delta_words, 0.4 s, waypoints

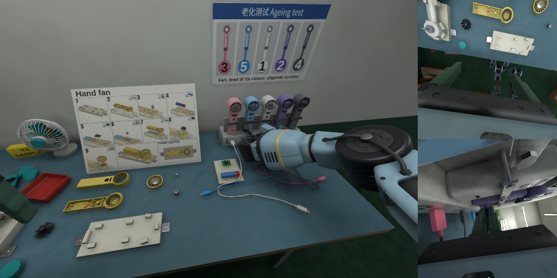R 303 370 546, 77 0 64, 0 -100 1, 8. L -321 218 103, 0 100 0, 99 0 10, 110. Base. Camera 454, 0 61 79, 100 0 0

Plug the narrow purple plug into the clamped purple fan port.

R left 1 away 13 ccw 1 close 8 L away 1 tipaway 0 B500500500
